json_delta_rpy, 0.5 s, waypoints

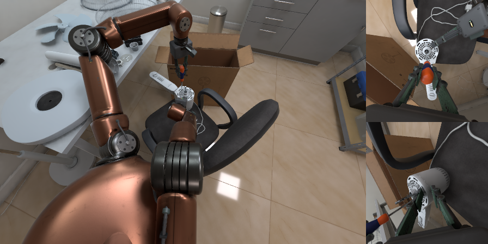R 572 485 578, 46 58 -68, -42 -53 -74, 27. L 593 574 743, 1 1 -100, -100 -5 -1, 27. Camera 357 54 1268, 18 39 -90, 90 -43 0

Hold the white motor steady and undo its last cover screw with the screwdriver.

{"right": {"position": {"x": -1.6, "y": -1.2, "z": -12.5}, "rotation": {"roll": -1.3, "pitch": 1.0, "yaw": 0.1}, "grip": 0.19}, "left": {"position": {"x": 0.4, "y": 1.3, "z": -11.6}, "rotation": {"roll": -0.6, "pitch": 0.3, "yaw": 35.2}, "grip": 0.00}}
